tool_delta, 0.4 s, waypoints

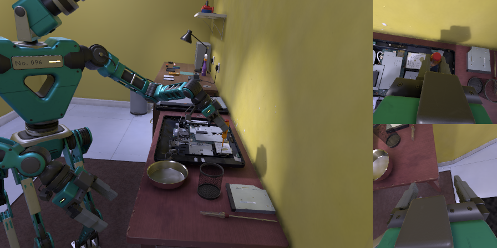R -170 464 504, 74 67 6, 3 6 -100, 94. L 191 389 946, 71 70 -4, -4 -1 -100, 24. Camera 549, 3 38 92, 100 -8 0

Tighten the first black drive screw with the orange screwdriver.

R500500500500500500500 L497498504445498555476
